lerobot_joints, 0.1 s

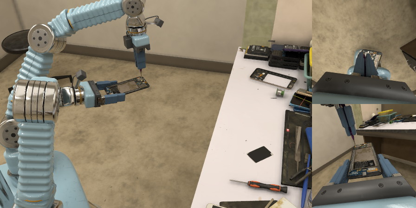R joints -54 26 16 125 -102 79 -51, 423 94 17, 98 -4 -21, -4 -100 0, 75. L joints -10 31 27 59 -30 104 -153, 529 120 77, 0 0 -100, -5 -100 1, 7. Torso joints 236. Camera 166 -832 695, 31 72 -62, 90 -44 -6
{"right_j1.pos": -53.6, "right_j2.pos": 26.4, "right_j3.pos": 15.6, "right_j4.pos": 125.5, "right_j5.pos": -102.2, "right_j6.pos": 79.1, "right_j7.pos": -50.7, "right_grip.pos": 80, "left_j1.pos": -9.6, "left_j2.pos": 30.6, "left_j3.pos": 26.8, "left_j4.pos": 58.5, "left_j5.pos": -30.4, "left_j6.pos": 103.9, "left_j7.pos": -153.4, "left_grip.pos": 8, "t1.pos": 236.3}

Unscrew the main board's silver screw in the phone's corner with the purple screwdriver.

{"right_j1.pos": -53.6, "right_j2.pos": 26.4, "right_j3.pos": 15.6, "right_j4.pos": 125.5, "right_j5.pos": -102.3, "right_j6.pos": 79.1, "right_j7.pos": -50.7, "right_grip.pos": 69, "left_j1.pos": -9.5, "left_j2.pos": 30.4, "left_j3.pos": 26.7, "left_j4.pos": 59.0, "left_j5.pos": -30.3, "left_j6.pos": 103.6, "left_j7.pos": -153.2, "left_grip.pos": 0, "t1.pos": 236.3}
